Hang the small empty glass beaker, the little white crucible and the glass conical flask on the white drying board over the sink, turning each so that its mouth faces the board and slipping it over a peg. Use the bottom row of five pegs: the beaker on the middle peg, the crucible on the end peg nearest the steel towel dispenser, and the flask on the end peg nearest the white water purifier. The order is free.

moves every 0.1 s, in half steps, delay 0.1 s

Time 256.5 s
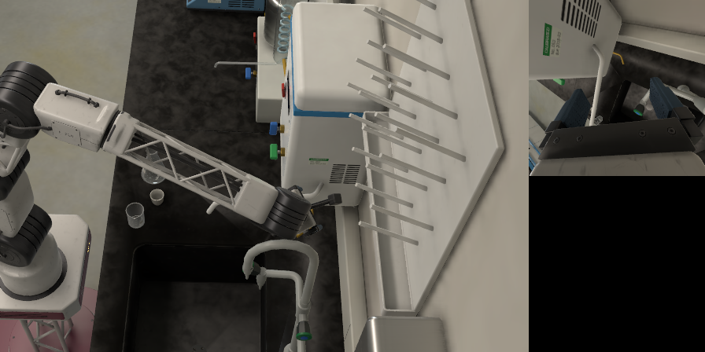C554 R556893505532578554548536420094e394819523

hold
R490500499
R474500500500502498500
R450498501497504494500
R430496504495508491500
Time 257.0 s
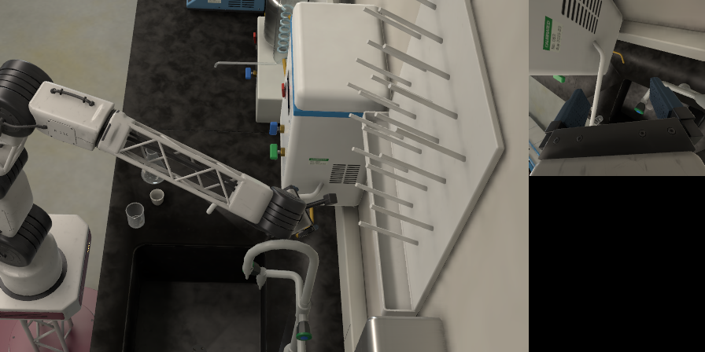C554 R552893505534577554548535419094e391819523

R418496505492512485500
R416498507487514478500
R419500511481516476500
R423502515476518475500
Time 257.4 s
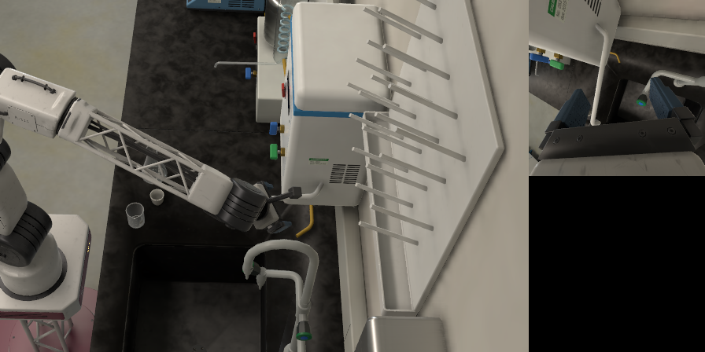C554 R533893507550576542543520412094e364815532

R428506516475518477500
R430506518475518477500
R430510520473516479500
R433512523469516482500
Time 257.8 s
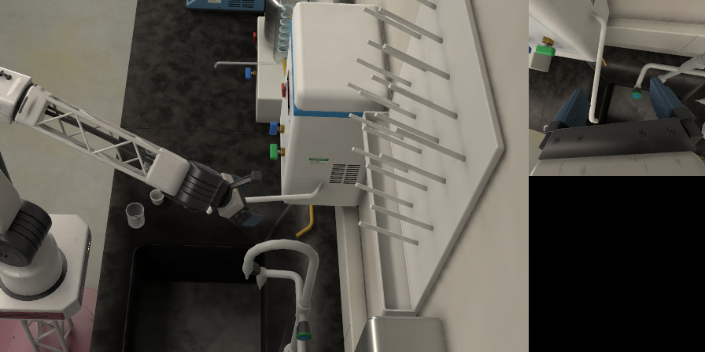C554 R520894510566572523534499406094e345816537

R437516525470516486500
R443516528474512487500
R445518528477510491500
R436524535481506491500
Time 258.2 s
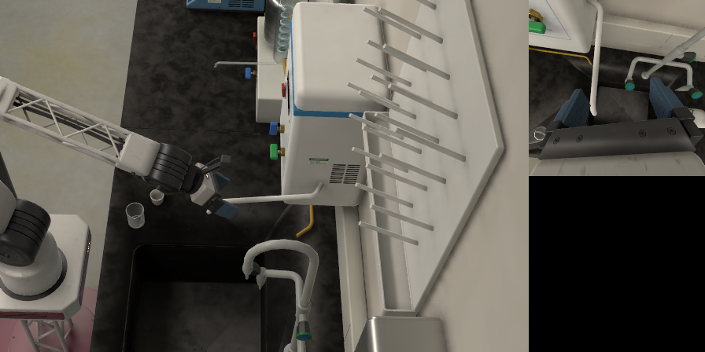C554 R507897515574567502523477406094e324819540

R426532549482502488500
R421542557488496486500
R424546563496490486500
R426552565500488486500
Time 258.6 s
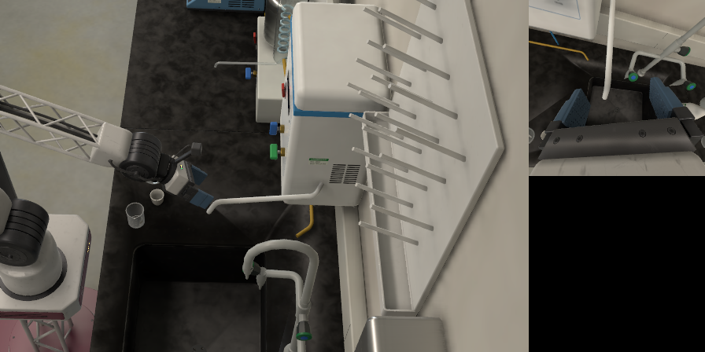C554 R489906527581558496521464409094e301825537

R428556566500486486500e434522473
R432560566500484486500
R434562566500484488500
R440562563501484490500
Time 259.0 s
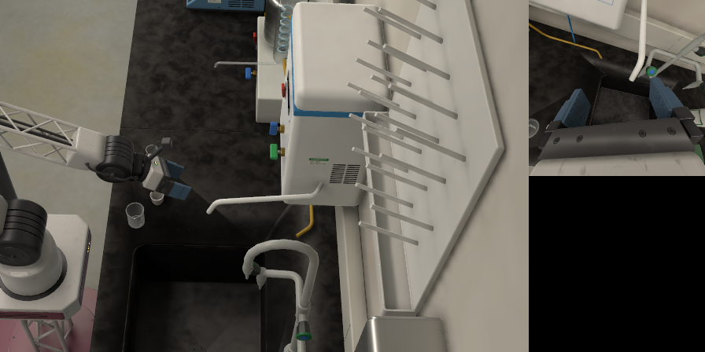C554 R477916539586551503526462411094e291828532

R445558558501486492500e468530460
R449558555501486492500e470538458
R449564555501484494500e471546453
R447568556501482496500e475550451
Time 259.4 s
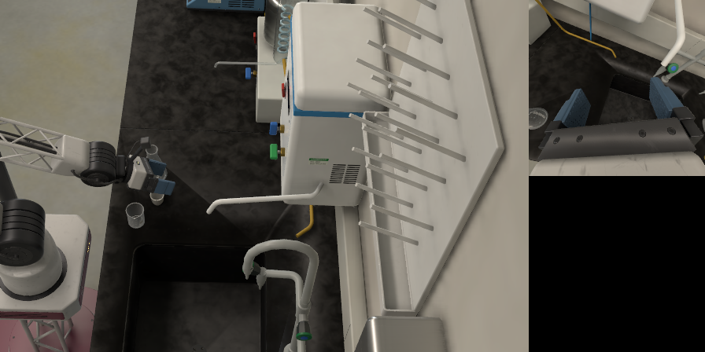C554 R465929550589545513533460414094e283835524

R443574556502482498500e479550446
R445576554502484500500e488542445
R457560540e508516453
R473538526504500501500e523488463
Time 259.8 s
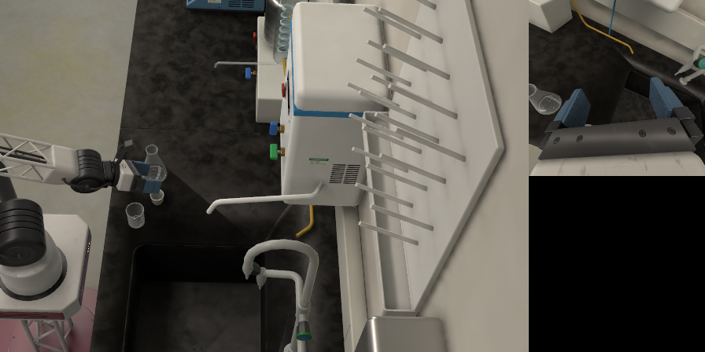C554 R454944561587543523541461418094e279845513

R482526517504506501500e532476469
R484528514505506503500
R484528514505506503500e533480475
R484526514504508501500e530490472
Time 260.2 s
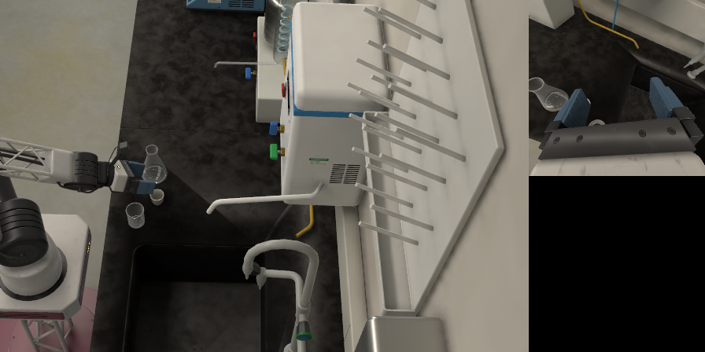C554 R449951565588543521538464415094e287840505

R484528512505512503500e531500463
R483530510506518503500e537500461
R481530509509520505500e545496462
R479532509511524505500e556494464
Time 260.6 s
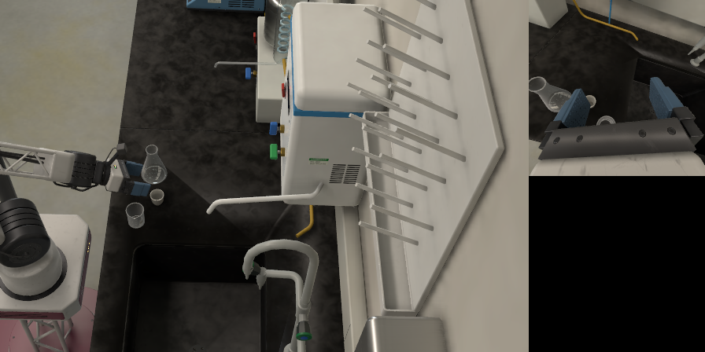C554 R445957567589545513529469409094e295839497

R479534511511530505500e564498465
R477538509513532504500e568508466
R475542509513534504500e565518471
R475542509514536502500e561530475
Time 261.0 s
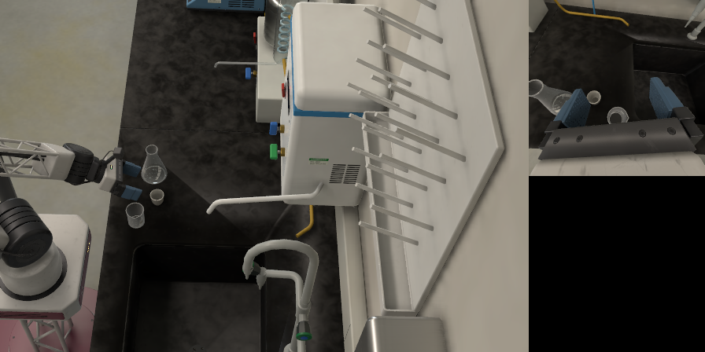C554 R441964569589546499511477403094e305840492

R475544507514536502500e560530484
R475544506514536502500e563514503
R475544506512536502500e568498523
R475544506512534500500e567494535
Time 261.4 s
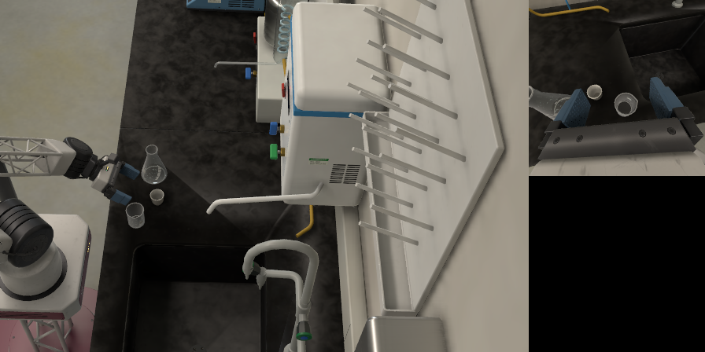C554 R436973571585549481485487402094e319845489

R474542504514534500500
R474546502512532500500
R472548504510528499500
R472550502508520499500
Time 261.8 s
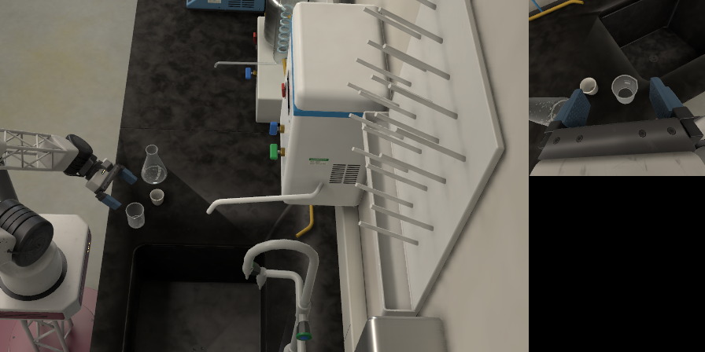C554 R430983571579551465462496408094e332844496

R476546501506512499500
R480538499504506499500
R484528498
R490518499
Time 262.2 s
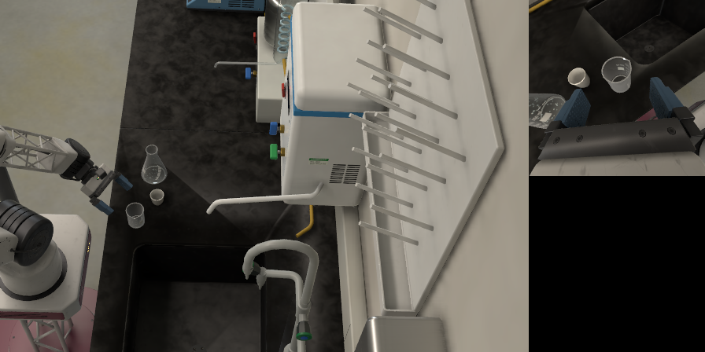C554 R425992571576551461454500411094e339845503

hold
hold
hold
R507508495
R519518491500498502500
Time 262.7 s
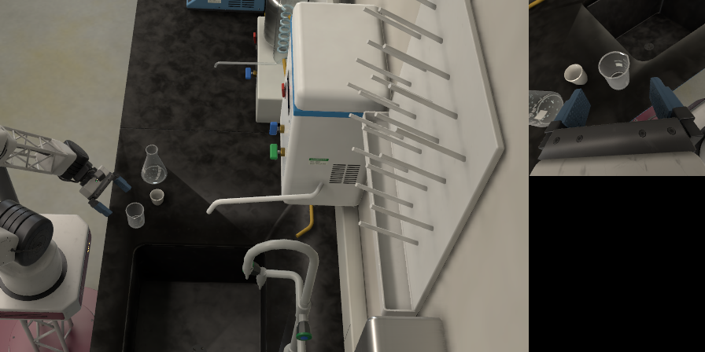C554 R424993571576552461454500411094e341845505

R530530486
R538540481
R541542478500498500500
R541538478
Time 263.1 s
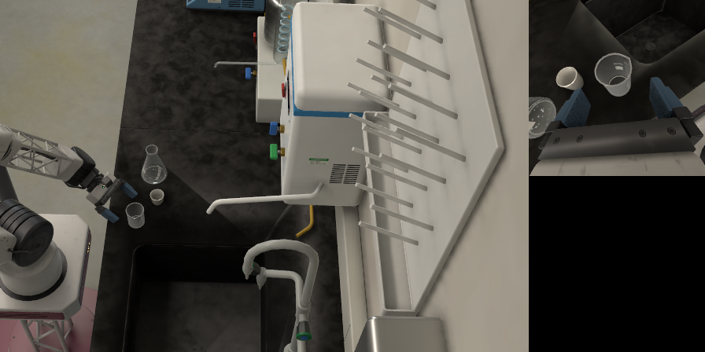C554 R431999568576552461455500411094e341848513

R534528483
R523518489
R511508494
R504504497
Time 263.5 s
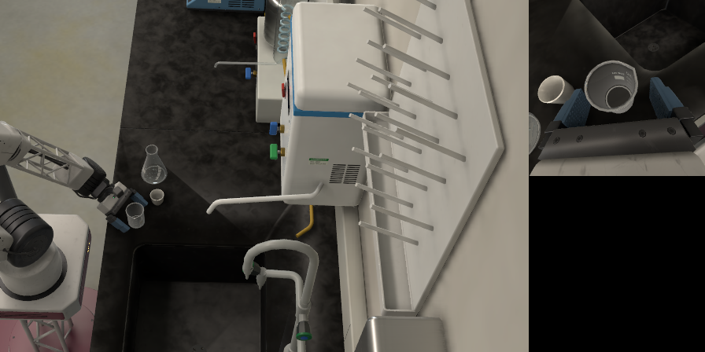C554 R437999565576552462455500410094e342850517

hold
R500500500500498500460
R500500500500498500460
R500500500500500500460
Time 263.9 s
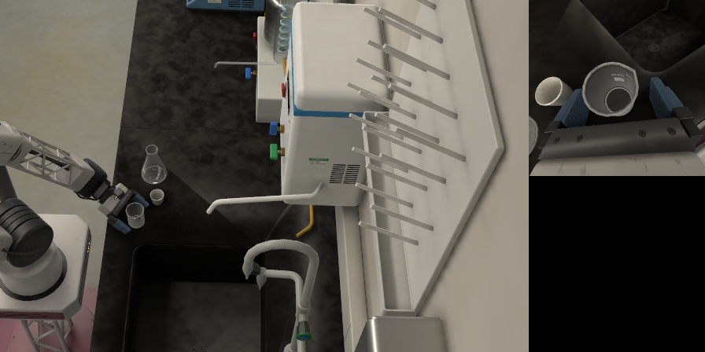C554 R438999565576552462456500410094e342850517

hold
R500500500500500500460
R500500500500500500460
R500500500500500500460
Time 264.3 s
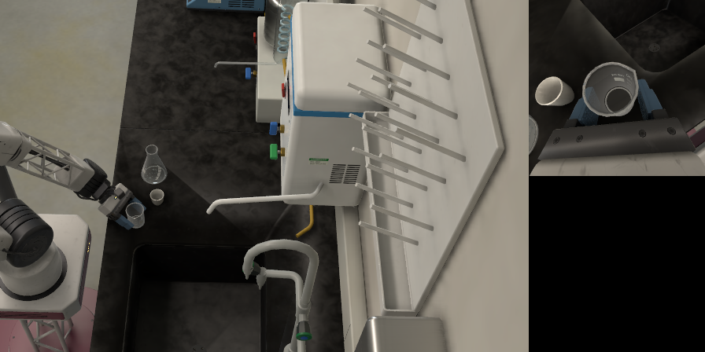C554 R438999565576552462456500410053e341850517

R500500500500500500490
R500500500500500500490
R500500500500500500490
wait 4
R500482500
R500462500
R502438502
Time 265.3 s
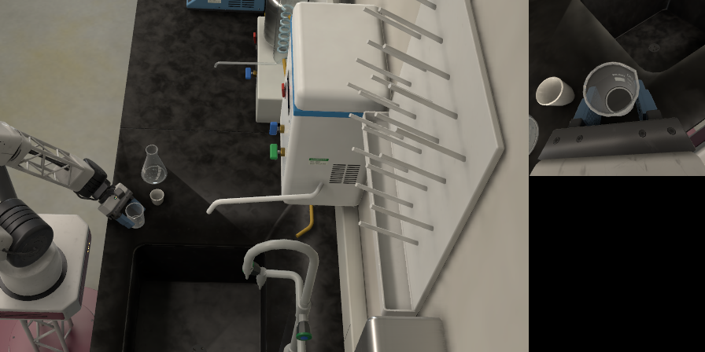C554 R438999564576552462456500410051e341850516

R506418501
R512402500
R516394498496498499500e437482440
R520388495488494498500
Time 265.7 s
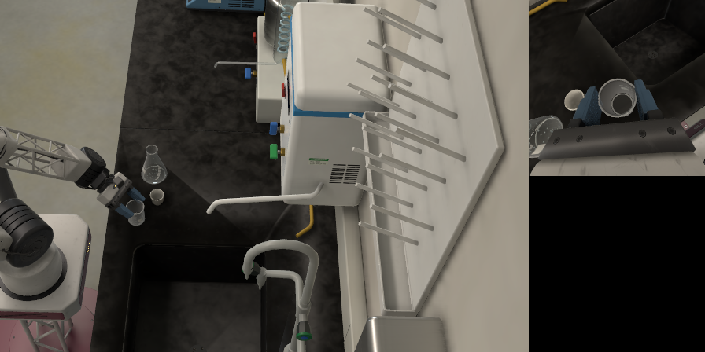C554 R439988565576553463456500410053e331845506

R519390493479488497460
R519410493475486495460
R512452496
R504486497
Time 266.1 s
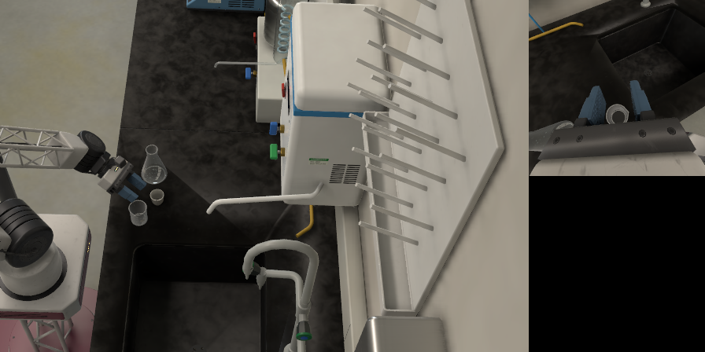C554 R443966563580547463463489408041e320842496

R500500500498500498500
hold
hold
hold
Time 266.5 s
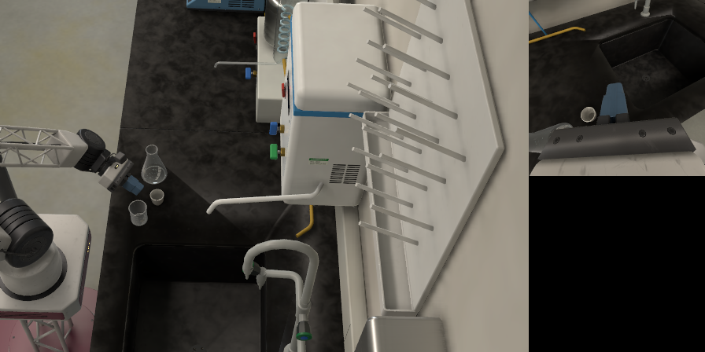C554 R443964563581545462464487408000e319842496

R493512505502500500540
R483524510504502499540
R472542516506504501540
R463556521508504503540
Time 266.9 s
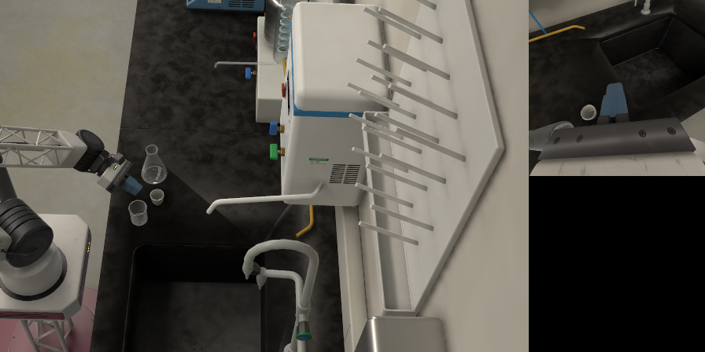C554 R441968565581545462463489408000e323842496

R455566524510504503540
R455566526512506502540
R459562526510506503540
R465554521510506501531
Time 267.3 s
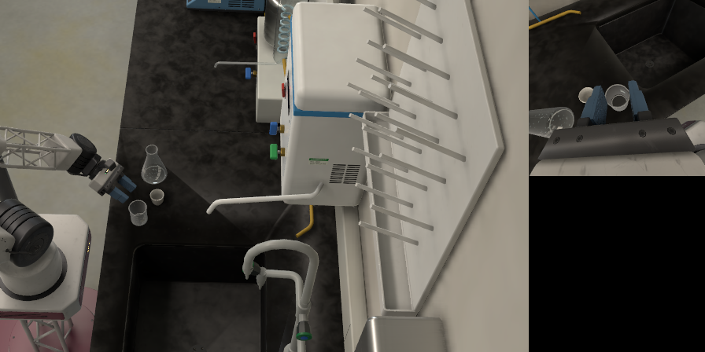C554 R433980569579549463460494408044e332843498

R470544516508504501500
R478534513506502501500
R483526510504502501500
R489516508
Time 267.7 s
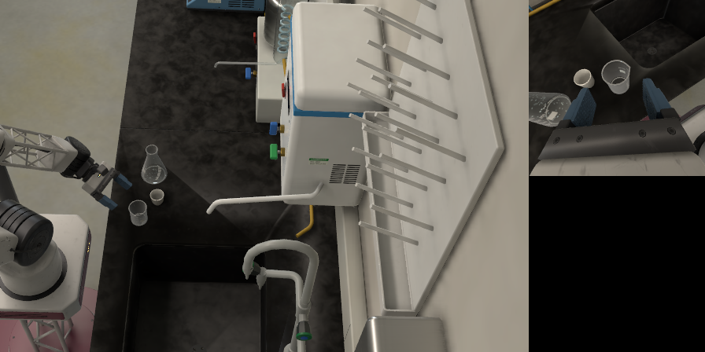C554 R426990573578551463457500410075e340844504

R494508503
hold
hold
hold
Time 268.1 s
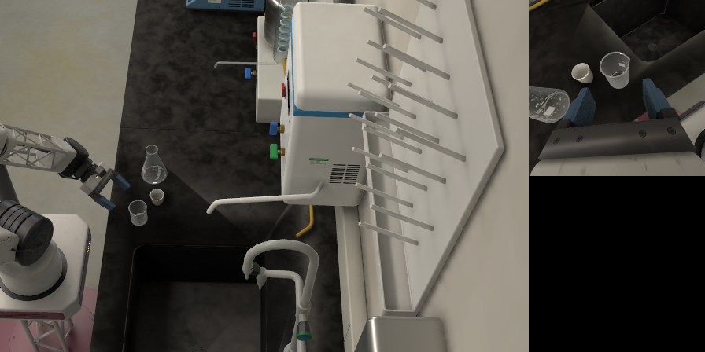C554 R425992574577552463457500410075e341844505

R508508497
R513514494
R523522489
R530530486500498502500
